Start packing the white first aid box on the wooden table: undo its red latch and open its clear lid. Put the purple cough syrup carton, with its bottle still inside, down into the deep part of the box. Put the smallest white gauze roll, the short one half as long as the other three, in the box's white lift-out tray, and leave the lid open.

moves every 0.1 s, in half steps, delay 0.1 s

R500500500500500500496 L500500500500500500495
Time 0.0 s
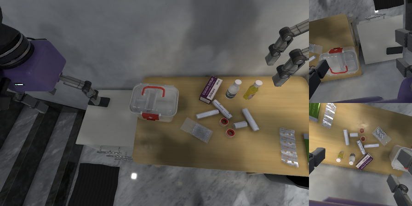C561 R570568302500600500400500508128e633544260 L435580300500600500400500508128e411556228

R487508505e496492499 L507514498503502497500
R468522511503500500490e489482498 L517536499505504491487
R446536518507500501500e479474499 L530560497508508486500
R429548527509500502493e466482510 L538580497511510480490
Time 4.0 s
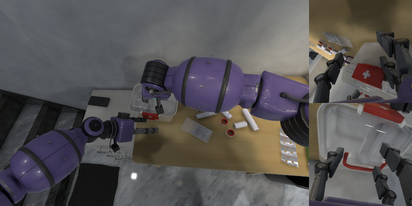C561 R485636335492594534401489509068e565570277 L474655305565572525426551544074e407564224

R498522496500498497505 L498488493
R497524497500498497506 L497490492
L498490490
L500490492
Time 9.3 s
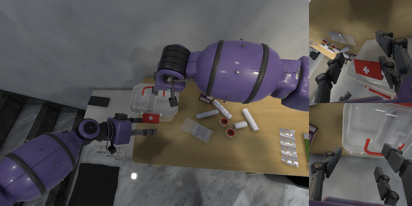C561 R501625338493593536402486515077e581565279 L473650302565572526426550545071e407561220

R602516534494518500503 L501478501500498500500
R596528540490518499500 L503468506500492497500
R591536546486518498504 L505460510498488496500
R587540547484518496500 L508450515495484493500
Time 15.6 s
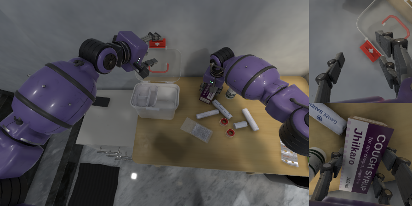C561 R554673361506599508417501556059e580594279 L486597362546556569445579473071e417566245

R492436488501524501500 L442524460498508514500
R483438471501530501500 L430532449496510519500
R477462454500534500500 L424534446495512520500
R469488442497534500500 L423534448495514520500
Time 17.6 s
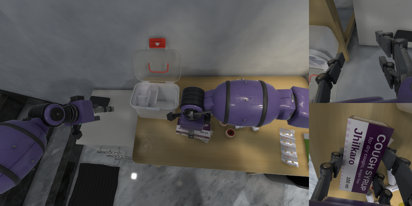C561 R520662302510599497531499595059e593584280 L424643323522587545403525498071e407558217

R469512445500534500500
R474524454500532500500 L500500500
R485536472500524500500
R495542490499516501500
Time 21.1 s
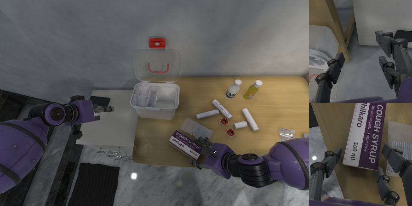C561 R525672281454582534559500580078e636603263 L424643323521587545403525498071e407558217

hold
hold
hold
hold
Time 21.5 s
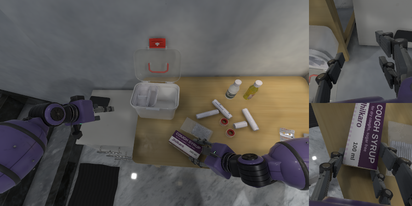C561 R525671281454582534559500580059e636603263 L424643323521587545403525498071e407558217

hold
R500500500500500500494
hold
hold
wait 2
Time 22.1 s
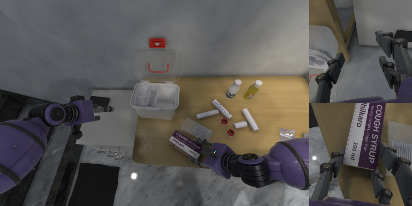C561 R525671281454582534559500580059e636603263 L424643323521587545403525498071e407558217

hold
R499482499497504503500
R496464496493510507500
R491458492489518512500
R488462486484524515500
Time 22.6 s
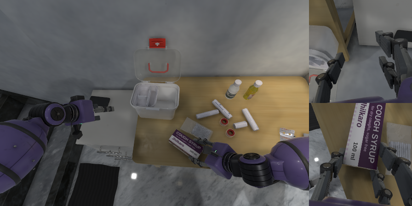C561 R525667281453582533564505577059e637602263 L424643323521587545403525498071e407558217

R484462485481526518500e501502499
R483462489481528518500e499500501
R483460492481528518500
R483460492482526516500
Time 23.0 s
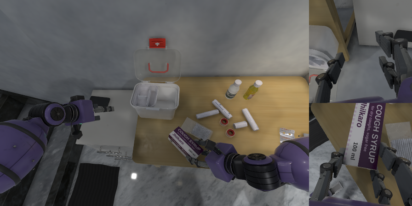C561 R522659278450581532575522562059e637602263 L424643323521587545403525498071e407558217

R483460495481526515500
R480458498479526516500
R480458501479526516500
R480458504479526516500e490496507
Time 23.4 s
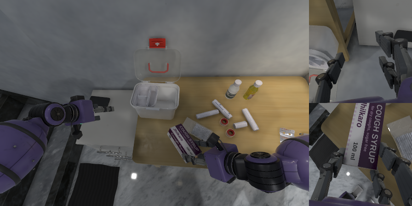C561 R517649277447579529583541538059e634603264 L424643323521587545403525498071e407558217

R482456508478526515500
R482454511478526515500
R479456514478526515500
R479456516478526515500
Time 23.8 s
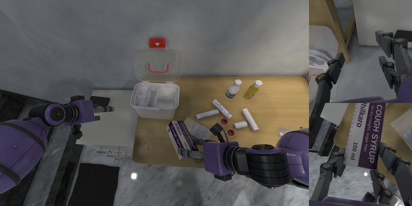C561 R513640279443578527582555513059e631602267 L424643323521587545403525498071e407558217

R481456521478526515500
R481456523478526515500e486490509
R480456528476526514500
R480456531476524514500
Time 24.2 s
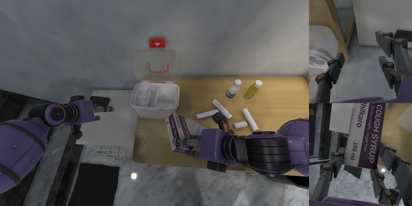C561 R509630283440576524576564485059e628601269 L424643323521587545403525498071e407558217

R482460535476524514500
R483464539476524514500
R483464542476526514500
R483466542476526511500
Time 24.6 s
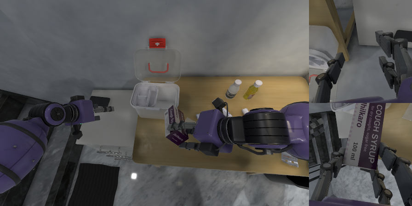C561 R505622292437575521564565459059e624600271 L424643323521587545403525498071e407558217

R483470545476524511500
R485474549475524512500
R486478550475524512500e482492508
R488478554475524509500e478490509
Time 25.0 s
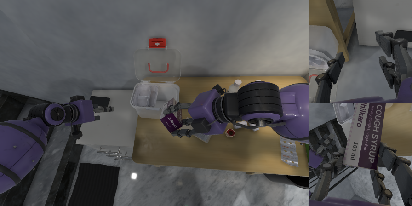C561 R501616302434573518549559436059e619599273 L424643323521587545403525498071e407558217

R488482554475524509500e475496509
R488486554474524511500
R491488557474524511500
R492490558473524508500
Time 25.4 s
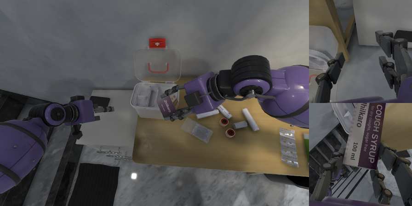C561 R499612314432572514531546417059e613598275 L424643323521587545403525498071e407558217

R492494558473524508500
R492498558473524508500
R492502558472524507500
R495504558472524507500
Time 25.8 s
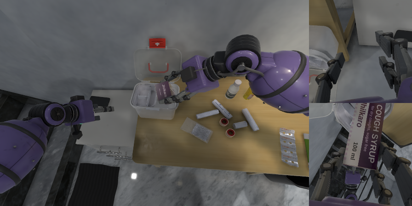C561 R497611327430570511513528405059e605598277 L424643323521587545403525498071e407558217

R497508560472522507500
R498510555472522507500
R499510545476520505500
R499508534483514504500
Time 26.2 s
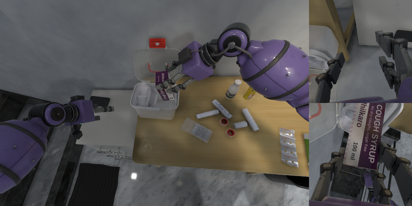C561 R497613339428569507496506400059e598596279 L424643323521587545403525498071e407558217

R499502518493508502500
R500500506
hold
hold
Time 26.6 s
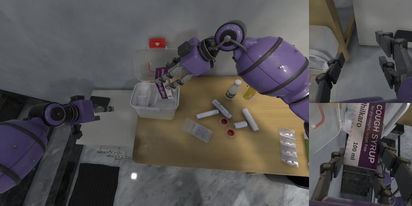C561 R496614343427568507491501400059e596596279 L424643323521587545403525498071e407558217

R503514500
R504530501497500500500
R503550503
R499564501
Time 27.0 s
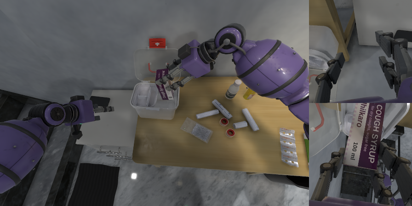C561 R497619343427568506491500400059e596599278 L424643323521587545403525498071e407558217

R496576499
R496574499
R496572499
R497568500
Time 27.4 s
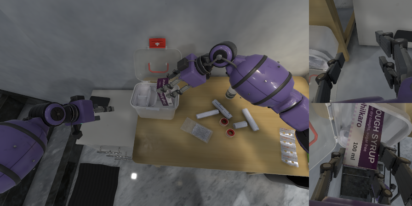C561 R496633343427568506491500400059e596606277 L424643323521587545403525498071e407558217

R496554502
R497540500
R499526499500500500500
R500520500
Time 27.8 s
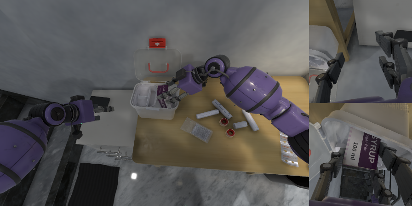C561 R495646343427568506491499400059e594612275 L424643323521587545403525498071e407558217

hold
R500502500
hold
hold
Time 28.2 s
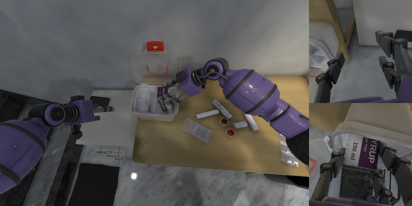C561 R495647343427568506491500400059e594613275 L424643323521587545403525498071e407558217

R501498499
R500494494
R498494485
R498496479
